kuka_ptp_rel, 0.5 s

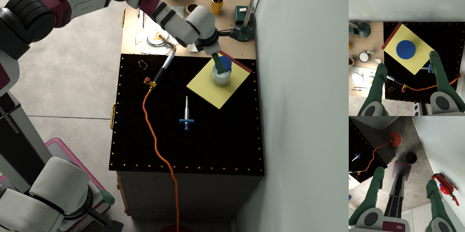R joints 109 6 11 -157 115 -158, 535 12 1326, 0 0 -100, 0 -100 0, 100. L joints -12 73 86 57 -67 59, 316 660 1016, 17 30 -94, 87 -48 0, 100. Torso joints 900. Camera 768 -8 2116, -31 34 -89, 69 73 3

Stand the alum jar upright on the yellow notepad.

END
